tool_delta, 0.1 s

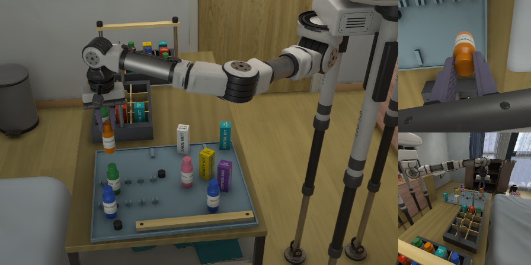R -255 791 1151, 0 100 0, -96 -1 -26, 23. Base. Camera 959, 0 58 82, 100 0 0

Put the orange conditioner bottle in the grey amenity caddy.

R461498481500500480497 B500500500
